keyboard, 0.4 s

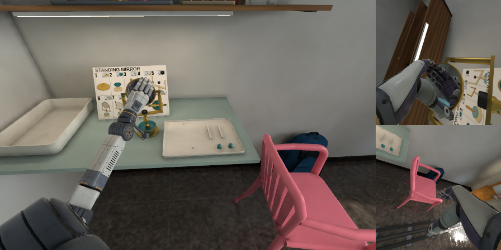R 435 264 52, 0 100 0, 44 0 90, 96, tips 15 -12 123, 21 106 124, 4 106 125, -13 107 122, -28 104 102. L -217 340 715, -23 1 97, -70 70 -17, 96, tips 17 26 116, 22 -119 116, 4 -119 119, -12 -114 118, -28 -110 98. Base. Head 36 36. Camera 568, 0 59 81, 100 0 0

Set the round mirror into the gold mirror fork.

L> f3 s1
